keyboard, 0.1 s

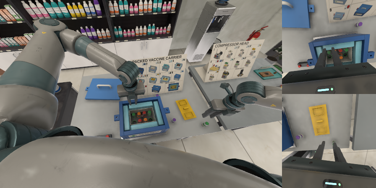R 411 562 195, -1 100 0, 100 1 -6, 36. L -51 527 268, -1 100 0, 99 0 15, 23. Base. Camera 694, 0 85 53, 100 0 0

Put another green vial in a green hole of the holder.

R> d4 f8 s2 q1 L> a18 r3 w18
